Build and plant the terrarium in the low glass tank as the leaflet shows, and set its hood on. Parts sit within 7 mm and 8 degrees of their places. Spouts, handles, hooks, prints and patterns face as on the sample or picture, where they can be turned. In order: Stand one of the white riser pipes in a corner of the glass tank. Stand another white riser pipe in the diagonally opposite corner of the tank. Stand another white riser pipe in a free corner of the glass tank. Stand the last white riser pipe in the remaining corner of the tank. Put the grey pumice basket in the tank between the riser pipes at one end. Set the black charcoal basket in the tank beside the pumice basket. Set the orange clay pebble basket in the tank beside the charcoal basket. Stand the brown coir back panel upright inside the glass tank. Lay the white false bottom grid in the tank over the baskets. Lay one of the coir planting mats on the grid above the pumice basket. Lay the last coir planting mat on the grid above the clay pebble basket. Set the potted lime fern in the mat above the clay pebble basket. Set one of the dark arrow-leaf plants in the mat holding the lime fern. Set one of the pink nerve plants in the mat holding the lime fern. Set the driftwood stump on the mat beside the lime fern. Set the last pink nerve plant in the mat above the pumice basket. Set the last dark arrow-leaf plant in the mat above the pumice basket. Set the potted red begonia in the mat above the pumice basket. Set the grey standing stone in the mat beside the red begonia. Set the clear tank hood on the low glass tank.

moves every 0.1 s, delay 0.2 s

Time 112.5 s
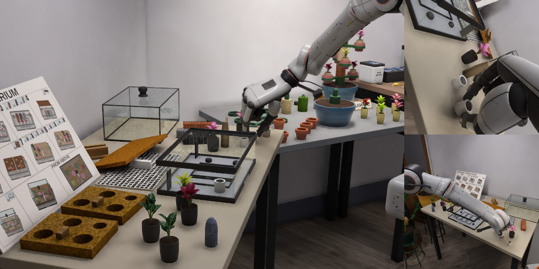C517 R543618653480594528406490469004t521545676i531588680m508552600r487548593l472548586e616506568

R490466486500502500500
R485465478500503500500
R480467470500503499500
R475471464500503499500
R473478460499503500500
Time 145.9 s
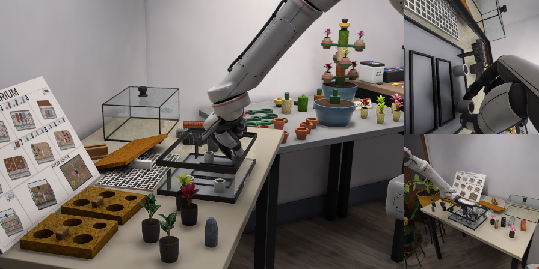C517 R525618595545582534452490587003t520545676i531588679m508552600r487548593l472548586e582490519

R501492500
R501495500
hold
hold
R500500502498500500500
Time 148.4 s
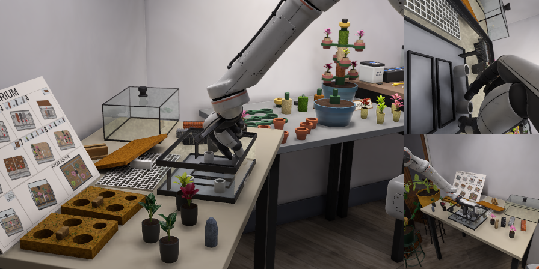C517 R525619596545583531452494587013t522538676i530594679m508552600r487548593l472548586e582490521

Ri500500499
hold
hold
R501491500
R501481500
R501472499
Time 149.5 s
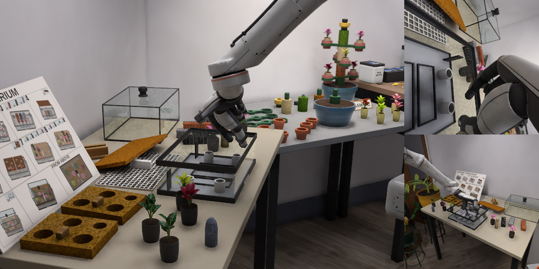C517 R525605595545584531452493587013t521539676i530596678m508552600r487548593l472548586e588483518

hold
hold
R501489497499502502500t500495500i504502500m499500525r499510501l499505496
R500480493497505505500i504503500m501539574
R499478486495509507500m501541568r499507501l499504498
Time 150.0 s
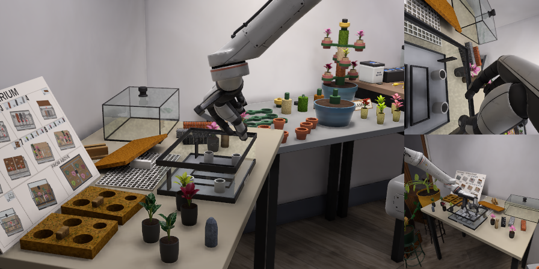C517 R525601596546583531452494588013t521539676i530596678m508552600r487548593l472548586e590482517

R498481479494511509500m502542540l500502501
R497485476495511510500m501519510
R498489476495512510500l500501501
R498494477495512510500l500501502
R498495477495512511500
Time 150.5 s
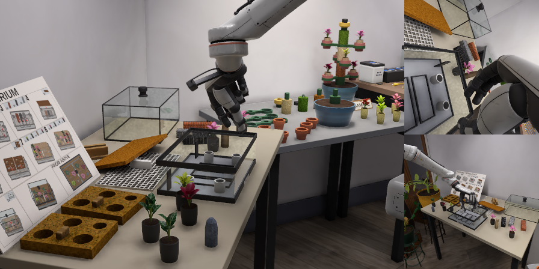C517 R523592586537591518467495594041t521535676i534598678m509595676r486557594l470554583e595476514

R499497477496512511500
R499498477496511511500
R498500475497511511500
R498502474498511510500
R498506474498511510500
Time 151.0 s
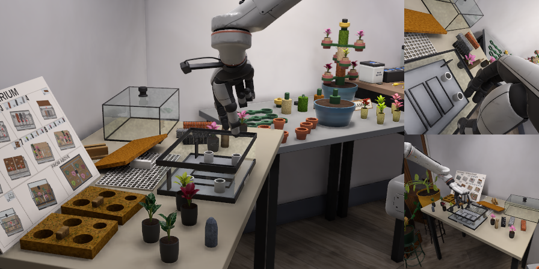C517 R520591573519598504490497599043t521534676i534599678m509598678r486557594l469555585e600473509

R499509477498509509500
R500511485499506506500
R501510491499504504500
R501506497
hold
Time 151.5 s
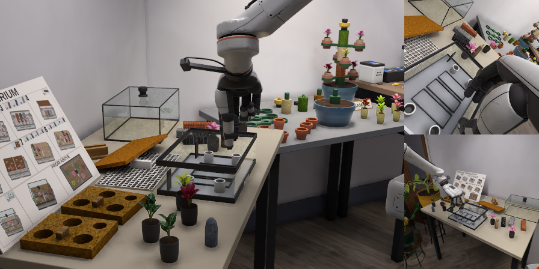C517 R517595560502600501508499600043t521534676i534599678m509598678r486557594l469555585e601471505

R501499500
hold
hold
B504498500
B511494500
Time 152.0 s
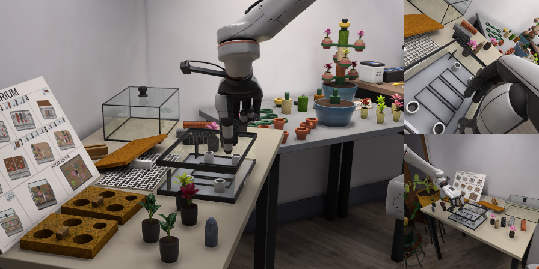C517 R517597559500600500510500600043t521534676i534599678m509598678r486557594l469555585e600472505

B520489500
B528485500
B535481500
B540478500
B545476501
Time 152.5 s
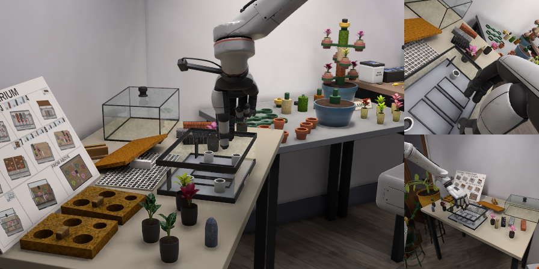C517 R515596570500600500510500600043t521534676i534599678m509598678r486557594l469555585e598471514

B551473501
B555471500
B558469500
B559468500
B560467500
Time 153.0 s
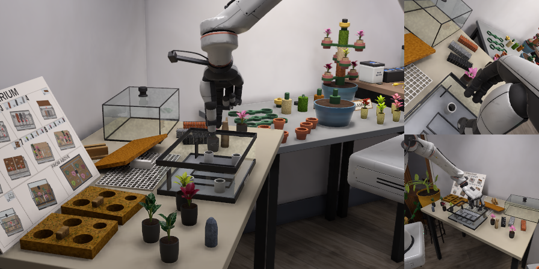C517 R507597600500600500510500600043t521534676i534599678m509598678r486557594l469555585e591471543

B559468500
B559469500
B556470500
B551472501
B547474501
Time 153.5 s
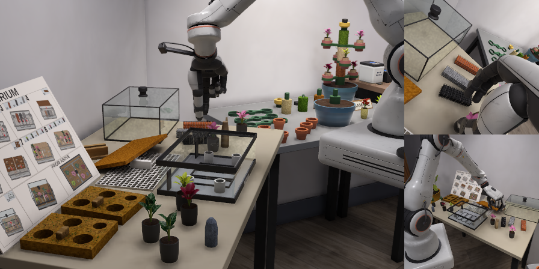C517 R499597637500600500510500600043t521534676i534599678m509598678r486557594l469555585e583471580

B542478500
B536481500
B528485500
B521489500
B513493500
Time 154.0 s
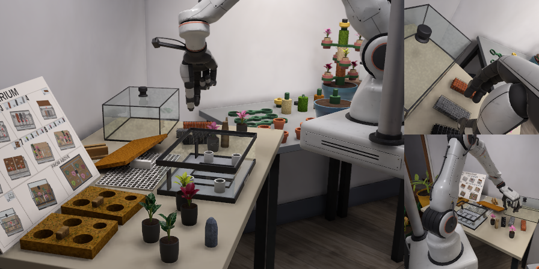C517 R493597662500600499509501600043t521534676i534599678m509598678r486557594l469555585e576471607

B506497500
hold
hold
hold
hold
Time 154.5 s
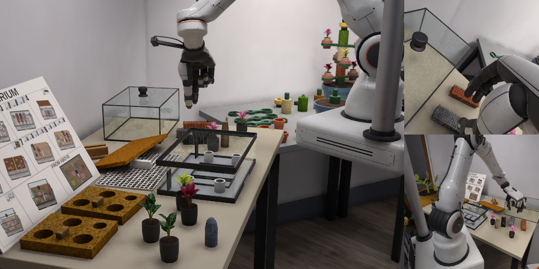C517 R491597667500600500509500600043t521534676i534599678m509598678r486557594l469555585e575471614

R503502501
R505506501
R504516501
R502523500
R502522500
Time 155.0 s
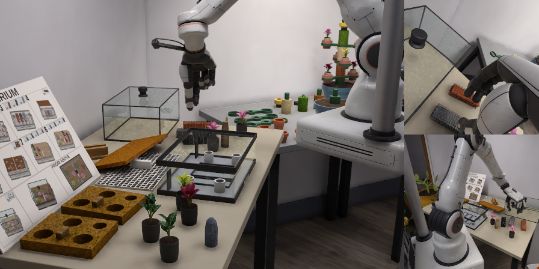C517 R492599668500600500509500600043t521534676i534599678m509598678r486557594l469555585e574472614

R501516500
R501507500
hold
hold
R502499500
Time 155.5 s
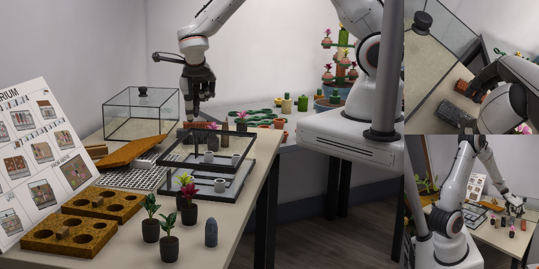C517 R492608668500600500509500600043t521534676i534599678m509598678r486557594l469555585e569475616

R502500500
R504505499
R505511498
R504515498
R503517499
R502517500
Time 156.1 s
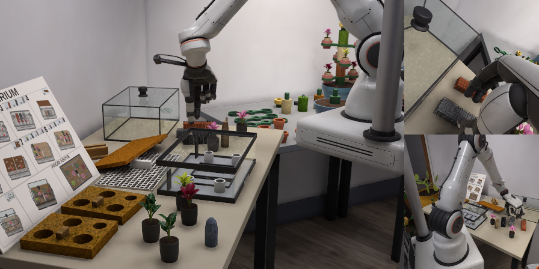C517 R493611667500600500509500600043t521534676i534599678m509598678r486557594l469555585e569476616

R501513500
R501510500
R501507500
R501504500
hold
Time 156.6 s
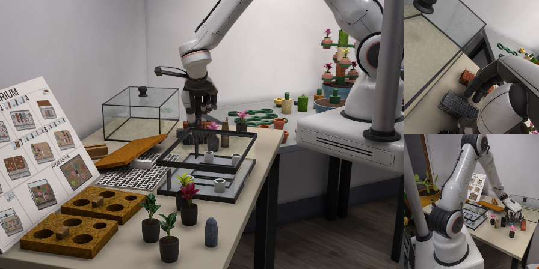C517 R494619667500600500509500600043t521534676i534599678m509598678r486557594l469555585e564479617

hold
Rt500502500i500498500m500498500
Rt500505500i500495500m500495500
hold
Rt500504500i500495500m500495500
Rt500499500i500495500m500495500
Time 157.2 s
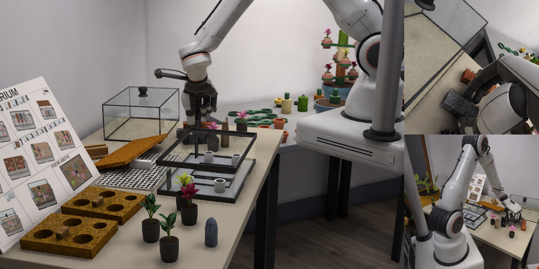C517 R494620667500600500509500600036t521537676i534595678m509595678r486557594l469555585e563480617

Rt500501500i500499500m500499500
Rt501507498i499499499m500499499r500500498l501501498
Rt501513497i499498499m500498498r500500496l501501496
Rt501513497i499496499m500496498r500500496
Ri499494499m500494498r500500496l501501496
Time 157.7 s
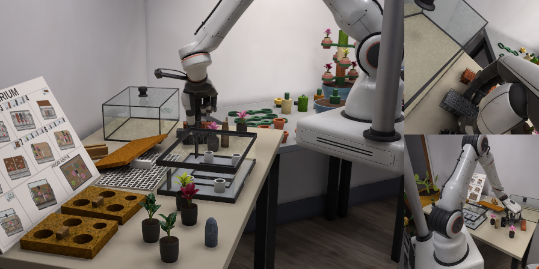C517 R494620667500600500509500600033t522539676i534593678m509593678r486557593l470556584e563480617

Rr500500496l501501497
Rr500501496l501501497
Rr500501496l500501497
R501498500
R501491500500499500500r500501496l500501497
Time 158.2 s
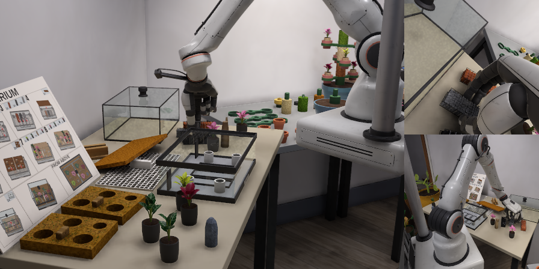C517 R494620667500600500509500600031t522540676i533593678m509593678r486558586l470557578e563480617

R501482499500497500500
R502476497500492500500r500501497l500501497
R503473495499487500500r499502498
R504473491499484500500
R504475488499482500500
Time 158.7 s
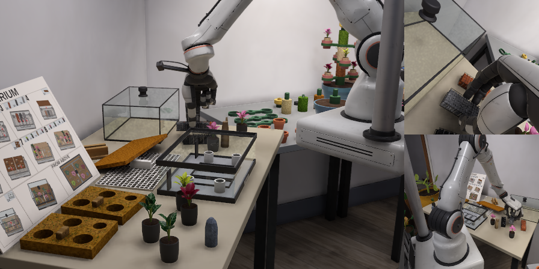C517 R494613666501600500501500600031t522540676i533593678m509593678r486559581l469559573e568476616

R504479486499482499500t500510498r500501499
R505481484499482499500
R505484483499482500500
R505486483498482500500
R505488483498482499500
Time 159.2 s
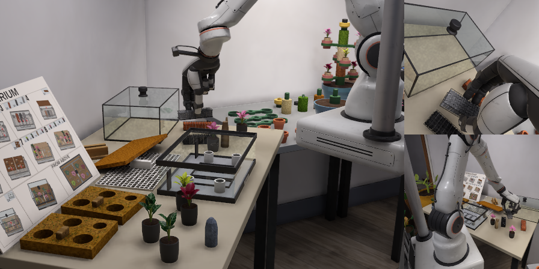C517 R496601658502600499467502594032t521540676i533593678m509593678r486561580l469559573e583467612

R505489483499482499500
R505490483499482499500
R505491483498482499500
R505492483498482499500
R505493483499483500500
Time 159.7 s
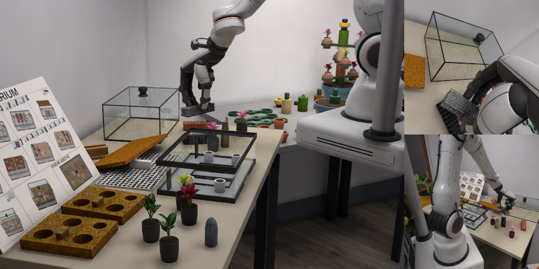C517 R498595649505600499436504577032t521540676i533593678m509593678r486561580l469559573e595462609

R505494483499482500500
R505495483498482499500
R505495484498483499500
R504496484499483499500
R504497484499484499500
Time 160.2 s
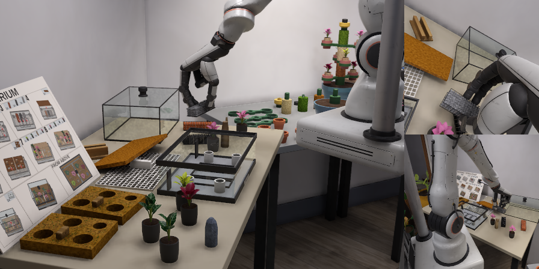C517 R500592639507600499414506550032t521540676i533593678m509593678r486561580l469559573e604460608

R504498484499484499500
R504497484499484499500
R504497484498485499500
R504498484498484499500
R504498483499483499500
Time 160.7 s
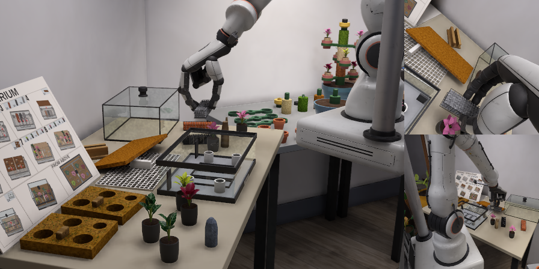C517 R502590631509600502403508521032t521540676i533593678m509593678r486561580l469559573e608460607

R504498481499482499500
R504498480498482499500
R504499481498482499500
R505499481499482499500
R505499481499482499500
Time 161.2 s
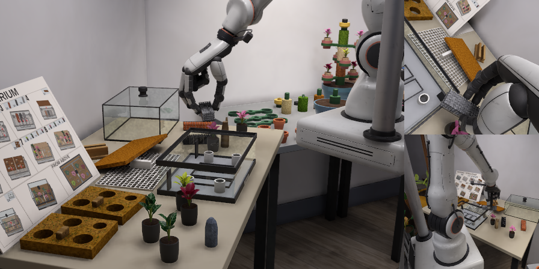C517 R504590621509599506401510488032t521540676i533593678m509593678r486561580l469559573e609459606

R505500481499482499500
R505501481499483499500
R505502480499482499500
R505502480499482499500
R506503480499482499500
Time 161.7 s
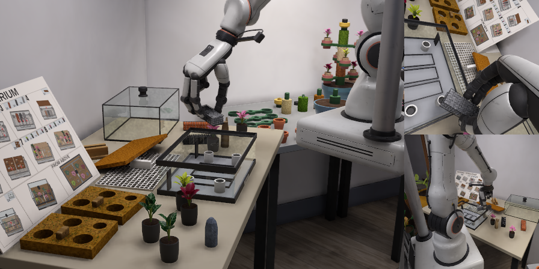C517 R506590611508599510411512455032t521540676i533593678m509593678r486561580l469559573e608460606

R506503480500482499500
R506504479500482499500
R506505478500482499500
R506507479500482499500
R506510479500482499500
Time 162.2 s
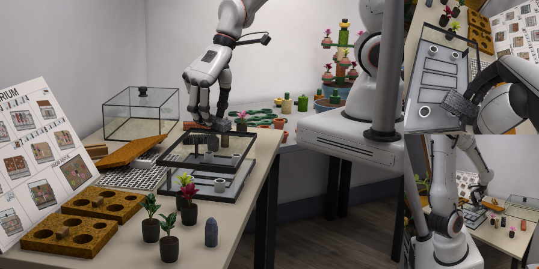C517 R509593600506599514433514427032t521540676i533593678m509593678r486561580l469559573e604460606

R507513478500482499500
R506515480500483500500
R505520484499483500500
R505524488499486500500
R503525494500492500500
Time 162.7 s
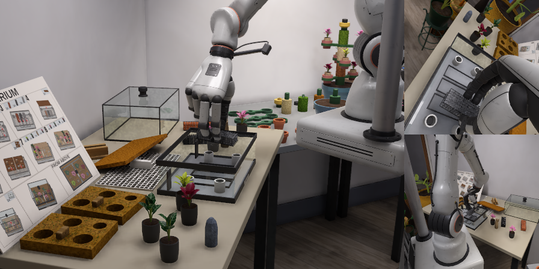C517 R511600589501599517462516409032t521540676i533593678m509593678r486561580l469559572e596462605

R501524499500497500500
R501521501
R501515501
R501506500
hold
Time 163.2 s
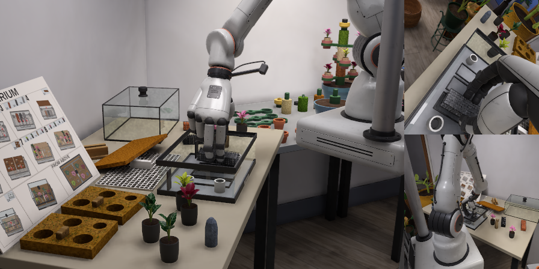C517 R512613586500598517472517405032t521540676i533593678m509593678r486561580l469559573e584466605

hold
hold
R500500502
R500502503
R500502502499500499500
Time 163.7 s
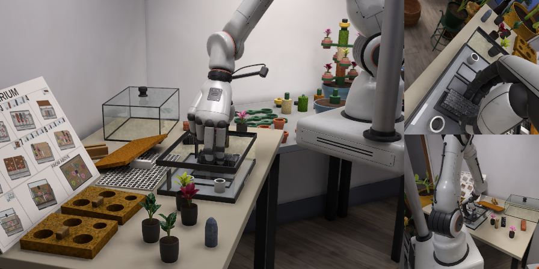C517 R512614586500599517472516405032t521540676i533593678m509593678r486561580l469559572e583466605

R500502502
R500502502500501500500
R501503501
R503502500
R504502499500500499500
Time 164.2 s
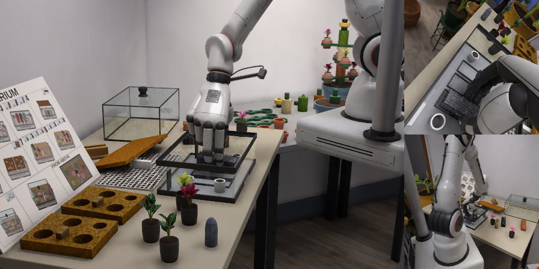C517 R511616587501599516471516405032t521540676i533593678m509593678r486561580l469559572e581467606

R502501500499500497500
R499502500498500496500
R499501501497500497500
R500501500495500500500
R501500503491500502500
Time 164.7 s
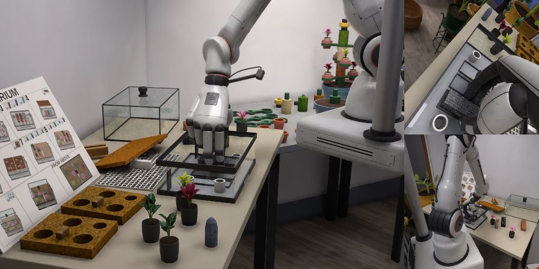C517 R512617587505599514472515405032t521540676i533593678m509593678r486561580l469559573e579469606

R502501506488500503500
R501501504492500503500
hold
R501499500500500500500
hold
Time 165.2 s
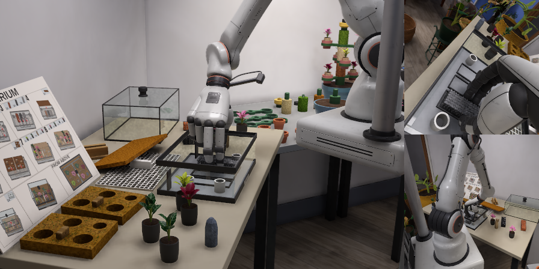C517 R512618588501600500472500404031t521539676i533592678m509592677r486561580l469559572e575471611

Rt501508498i500496499m499497499
Rt500503500i500499500m500499500
Rt500499500i500501500m500501500
Rt500499500i500501500
Rt500498500i500502500m500502500
